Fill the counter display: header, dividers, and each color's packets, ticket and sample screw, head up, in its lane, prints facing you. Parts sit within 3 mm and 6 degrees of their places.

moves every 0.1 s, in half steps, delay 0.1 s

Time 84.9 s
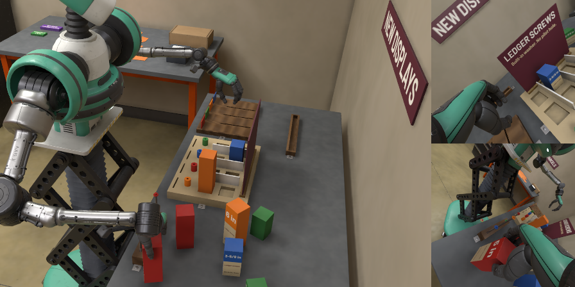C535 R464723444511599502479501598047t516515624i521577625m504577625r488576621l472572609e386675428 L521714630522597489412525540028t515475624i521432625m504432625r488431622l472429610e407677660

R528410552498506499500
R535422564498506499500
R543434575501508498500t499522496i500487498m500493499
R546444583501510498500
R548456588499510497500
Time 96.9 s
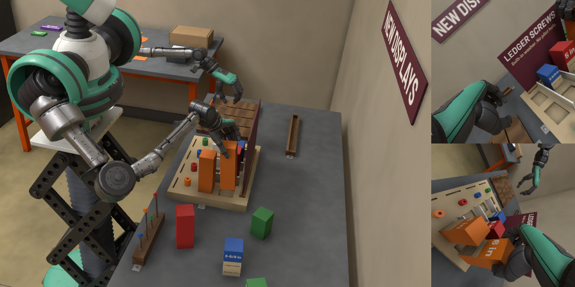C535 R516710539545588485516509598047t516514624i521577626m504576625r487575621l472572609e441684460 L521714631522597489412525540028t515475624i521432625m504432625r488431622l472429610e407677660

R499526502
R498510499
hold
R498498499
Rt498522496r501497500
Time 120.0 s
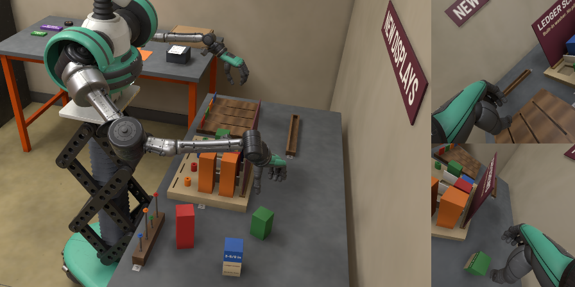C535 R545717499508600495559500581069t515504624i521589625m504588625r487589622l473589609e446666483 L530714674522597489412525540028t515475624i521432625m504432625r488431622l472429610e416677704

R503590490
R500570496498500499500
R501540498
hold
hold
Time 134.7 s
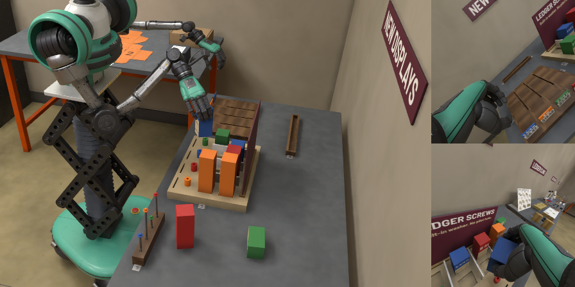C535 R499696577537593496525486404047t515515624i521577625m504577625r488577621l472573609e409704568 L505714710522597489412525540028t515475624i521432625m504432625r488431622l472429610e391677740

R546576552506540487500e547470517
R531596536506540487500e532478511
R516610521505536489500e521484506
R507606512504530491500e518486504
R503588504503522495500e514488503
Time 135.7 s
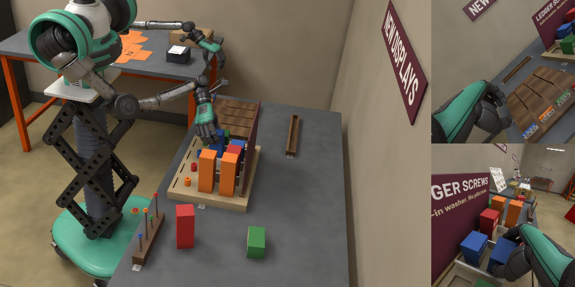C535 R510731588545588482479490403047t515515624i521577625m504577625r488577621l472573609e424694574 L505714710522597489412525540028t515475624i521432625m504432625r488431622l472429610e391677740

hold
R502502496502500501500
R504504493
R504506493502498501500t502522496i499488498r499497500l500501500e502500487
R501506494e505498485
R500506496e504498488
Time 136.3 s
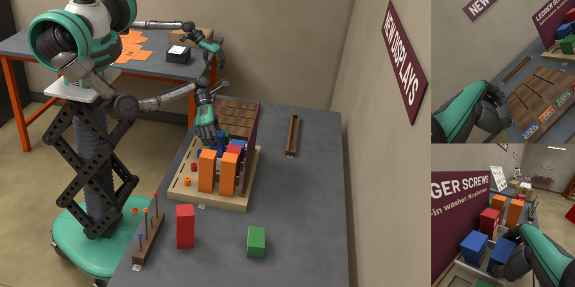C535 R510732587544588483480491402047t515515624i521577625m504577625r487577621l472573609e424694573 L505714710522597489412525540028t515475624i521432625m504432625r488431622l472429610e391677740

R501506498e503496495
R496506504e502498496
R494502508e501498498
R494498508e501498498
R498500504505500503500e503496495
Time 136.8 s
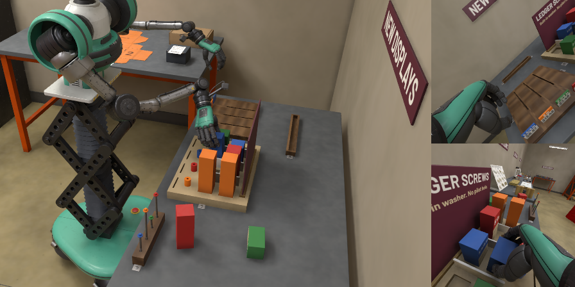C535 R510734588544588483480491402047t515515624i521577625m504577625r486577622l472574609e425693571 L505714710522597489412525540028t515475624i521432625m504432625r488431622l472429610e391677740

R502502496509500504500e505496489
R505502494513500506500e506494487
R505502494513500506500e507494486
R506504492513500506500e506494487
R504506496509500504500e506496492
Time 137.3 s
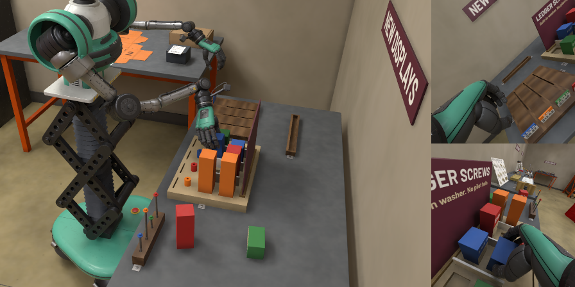C535 R510735587541591489480497402047t514515624i521577625m504577625r486577622l472574609e427692569 L505714710522597489412525541028t515475624i521432625m504432625r488431622l472429610e391677740

R504506497e504496496
R503510499502500501500e504498497
R503510499e503498499
R502510496e501498498
Re501498498
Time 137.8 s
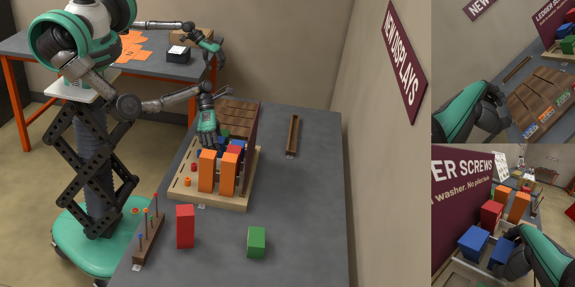C535 R511738585538592492480500402047t514515624i521577625m504577625r486577622l472574609e428691567 L505714710522597489412525540028t515475624i521432625m504432625r488431622l472429610e391677740

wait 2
Rt502521496r501497500l500499500
Rt501510499i500494500m500497500r500498500
R500498500t500499500i500501500m500501500r499500500l500501500
Rr500501500
Rt500499500i500502500m500502500r500502500l500503500
Rt500499500i500502500m500502500r500503500l500503500
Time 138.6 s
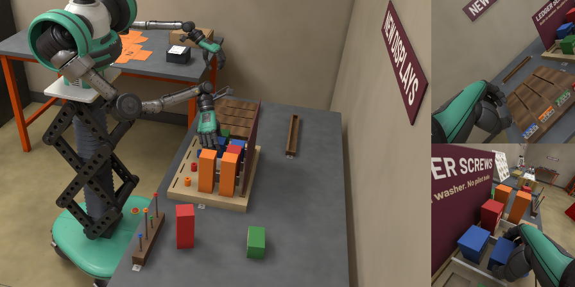C535 R512738585539592493480501402051t515513624i521579626m504579625r487578622l472575609e428691567 L505714710522597489412525540028t515475624i521432625m504432625r488431622l472429610e391677740

Rt500497500i500503500m500503500r500504500l500504500
Rt500493500i500507500m500507500r500508500l500512500
R500492500t500496500i500504500m500505500r501505500l500510500
R500474500t500495500i500506500m500506500r501507500l501511499
R501450498500498500500l501505499
R499424497498492504500m500503500
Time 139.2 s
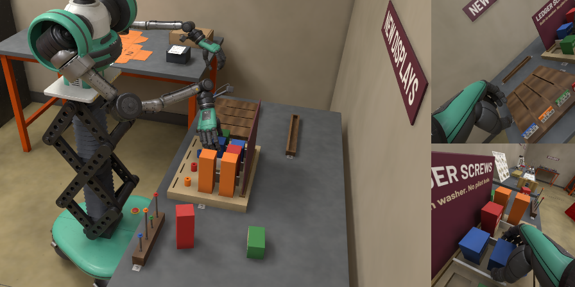C535 R512734585539592493480501402065t515507625i521586626m504587625r487588622l472590609e428690567 L505714710522597489412525540028t515475624i521432625m504432625r488431622l472429610e391677740

R497406492497482505500
R495396487497472505500l500499500e488510488
R491400473496466507500e468532511
R483408454493462510500l500499501e464534505
R478420436491460509500e470522470
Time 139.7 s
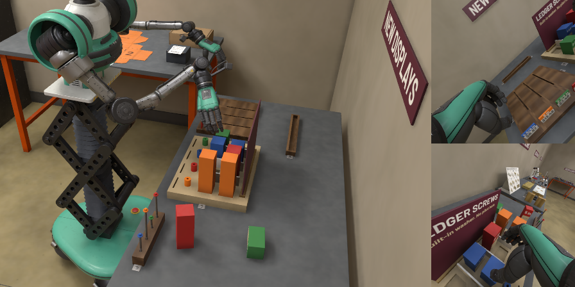C535 R510709581534594499503498400068t515505625i521588626m504589625r487590622l473590609e426692564 L505714710522597489412525540028t515475624i521432625m504432625r488431622l472429610e391677740

R473438420489458508500
R469458409489456508500l500501500
R466478401489454508500e442512413
R465490400490452506500
R459496402488452505500
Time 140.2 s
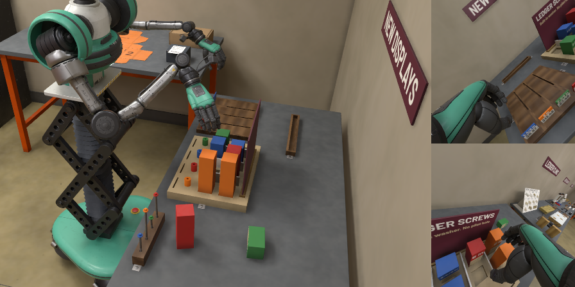C535 R502697559526596503543491410069t515505625i521588626m504589625r487590622l472590609e415696547 L505714710522597489412525541028t515475624i521432625m504432625r488431622l472429610e391677740

R457498403487452505500
R453498405487452505500
R448498407487452503500
R443500407486452502500e381456421
R439500412487454500500
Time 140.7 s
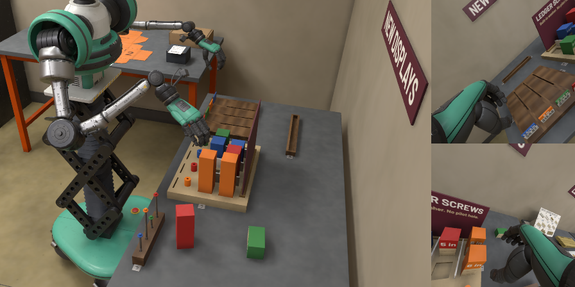C535 R489696533521598502578484440069t515505625i521588626m504589625r487590622l473590609e390693524 L505714710522597489412525541028t515475624i521432625m504432625r488431622l472429610e391677740

R436498417487454498500
R433498418487456498500
R431496419488458496500e399472501
R430496421490462497500
R430498421490466497500
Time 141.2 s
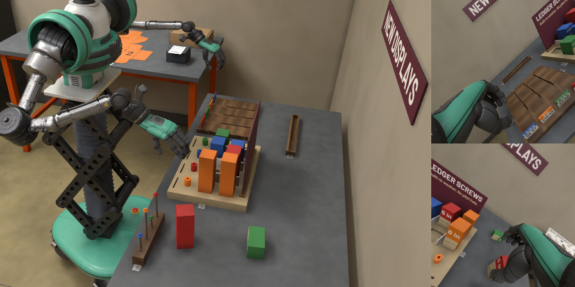C535 R471696511523597500595478478069t515505625i521588626m504589625r487590622l473590609e359681514 L505714710522597489412525540028t515475624i521432625m504432625r488431622l472429610e391677740

R437498429491472496500
R449500446495480497500
R468498466496486500500
R486498484
hold
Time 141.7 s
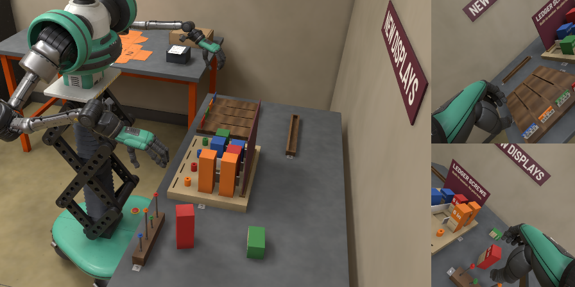C535 R458695497525597499597475499069t515505625i521588626m504589625r487590622l473590609e347681519 L505713710522597489412525540028t515475624i521432625m504432625r488431622l472429610e391677740

hold
hold
hold
B501499500
B502495500
B506487500
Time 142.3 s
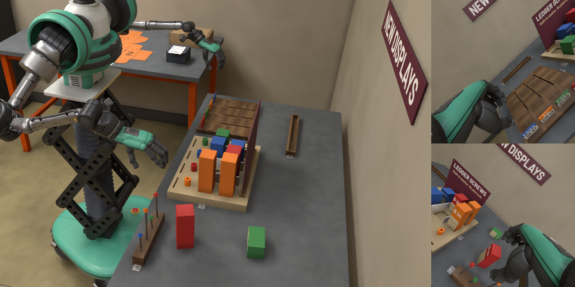C535 R458695496525597498597475499069t515505625i521588626m504589625r487590622l473590609e347681519 L505714710522597489412525540028t515475624i521432625m504432625r488431622l472429610e391677740

R502502496 B510476500
B515466500
B518457500
B521450500
B523444500
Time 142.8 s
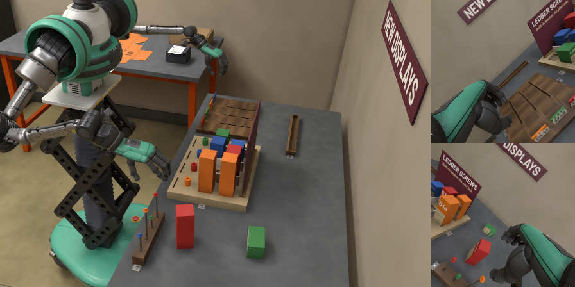C535 R462695479525597498597475499069t515505625i521588626m504589625r487590622l473590609e350681504 L508714693522597489412525540028t515475624i521432625m504432625r488431622l472429610e394677725

B525441500
B526439500
B527439500
B526440500
B524443500
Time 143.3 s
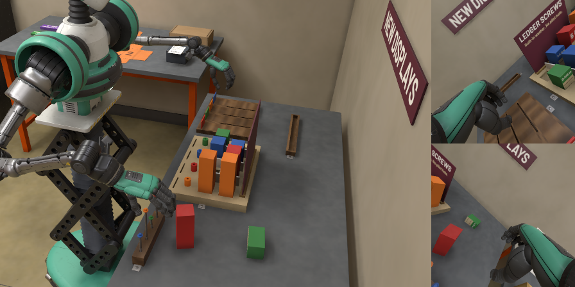C535 R468695444525597498597475499069t515505625i521588626m504589625r487590622l473590609e356681470 L515713658522597489412525541028t515475624i521432625m504432625r488431622l472429610e401677691

B522448500
B519455500
B515464500
B511473500
B508483500
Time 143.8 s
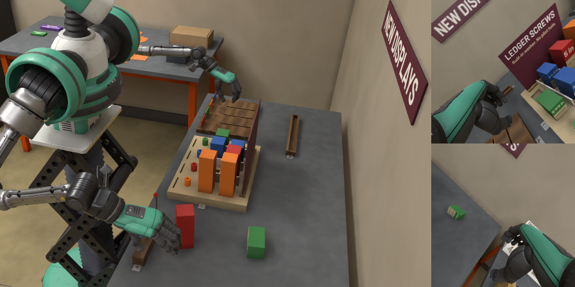C535 R473696417525597499597475499069t515505625i521588626m504589625r487590622l473590609e361681442 L520713631522597490412525541028t515475624i521432625m504432625r488431622l472429610e406677663

hold
hold
hold
hold
hold
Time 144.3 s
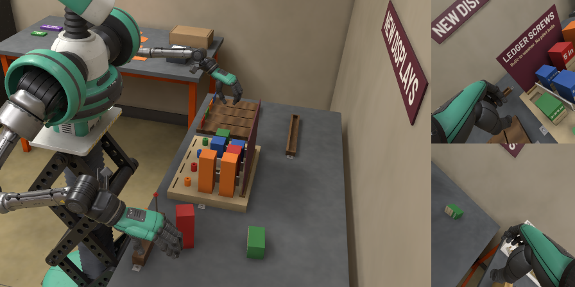C535 R473695416525597498597475499069t515505625i521588626m504589625r487590622l473590609e362681438 L520714630522597489412525540028t515475624i521432625m504432625r488431622l472429610e407677659

hold
hold
hold
hold
hold
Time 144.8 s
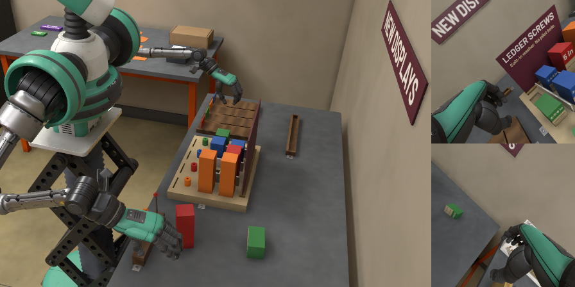C535 R474695415525597498597475499069t515505625i521588626m504589625r487590622l473590609e362681438 L520714629522597489412525541028t515475624i521432625m504432625r488431622l472429610e407677658

R504520515
R507546530
R510568547
R514578558
R517584564
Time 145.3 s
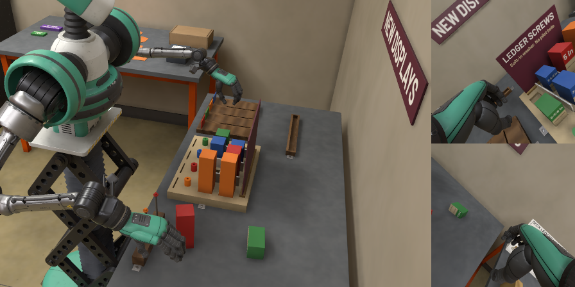C535 R475706423525597498597475499069t515505625i521588626m504589625r487590622l473590609e361683441 L520714629522597489412525541028t515475624i521432625m504432625r488431622l472429610e407677659

R521584566
R533574568
R549562569
R564546569504500500500
R575530569510500503500
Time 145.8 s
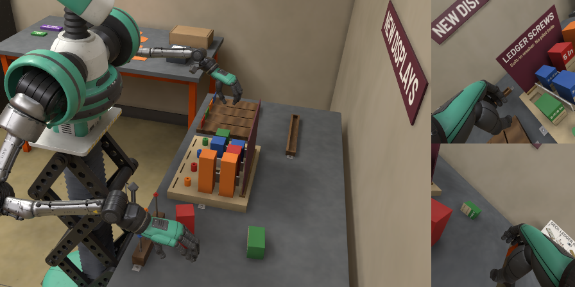C535 R485726441525597499597475499069t515505625i521588626m504589625r487590622l473590609e364691447 L520713629522597489412525541028t515475624i521432625m504432625r488431622l472429610e407677659

R584516564517500506500
R591504559522500509500e605534514
R594494553526500511500e612526517
R595488551530500511500
R595486547533500510500
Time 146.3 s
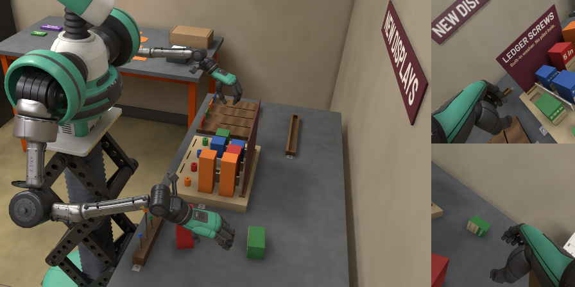C535 R508729457517597517599484495069t515505625i521588626m504589625r487590622l473590609e390701451 L520714629522597489412525541028t515475624i521432625m504432625r488431622l472429610e407677659

R595490547533500510500
R595500547533500510500
R593512546531502509500
R584536542530502508500
R568556534526502506500
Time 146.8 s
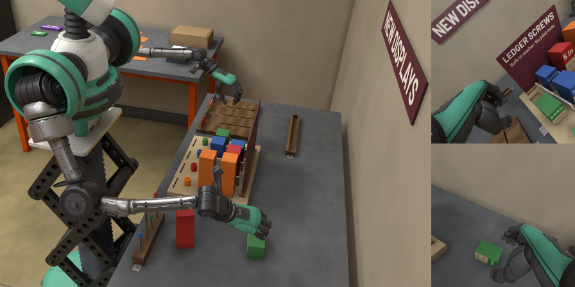C535 R533729471508589545600495492069t515505625i521588626m504589625r487590622l473590609e419699458 L520714629522597489412525541028t515475624i521432625m504432625r488431622l472429610e407677659

R541562520520502505500
R517554506513502502500
R503534499
hold
R499500497500500500500
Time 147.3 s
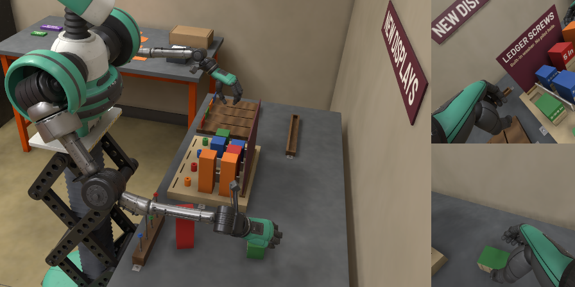C535 R541741476505583556600500491069t515505625i521588626m504589625r487590622l473590609e432695464 L520714629522597489412525541028t515475624i521432625m504432625r488431622l472429610e407677659

hold
hold
hold
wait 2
R501500498
hold
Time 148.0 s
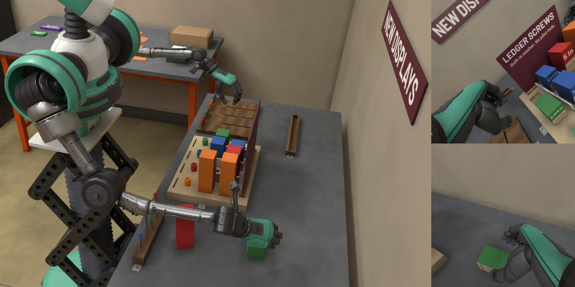C535 R541741475505583556600500491069t515505625i521588626m504589625r487590622l473590609e432695464 L520714629522597489412525540028t515475624i521432625m504432625r488431622l472429610e407677659

hold
hold
R497512501t500504500i500496500m500495500r500495500l500496500
R495524502499502502500l500496500
R495530502t500504500i500496500m500495500l500497500
R497530501t500504500i500496500m500495500r500495500l499501499
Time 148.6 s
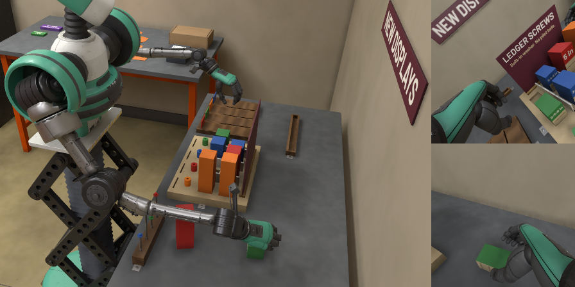C535 R540744475505583556600500491063t515507625i521585626m504585625r487586622l473585610e432695465 L520714629522597489412525541028t515475624i521432625m504432625r488431622l472429610e407677659

R500532500t500504500i500496500m500495500r500495500l499503498
R500532500t500504500i500495500m500495500r500495500
R500530500t500504500i500495500m500495500r500495500l499508498
R500530500t500504500i500495500m500495500r500495500
R500528500t500504500i500495500m500501500r500495500
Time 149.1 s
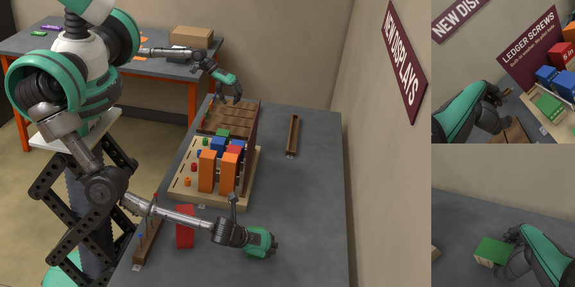C535 R540752475505583556600501491051t515513625i521579626m504579625r487579622l473584611e434694466 L520714629522597489412525541028t515475624i521432625m504432625r488431622l472429610e407677659

R498522499t500499500i500494500m500502500r500495500
R498512499t500505500i500498500m500498500r500495500
Rt500514498i500494499m500495499r500498499
Rt501523496i500491498m500493499r500498499l500499500
Rt501524496i500490498m500495499r500497499
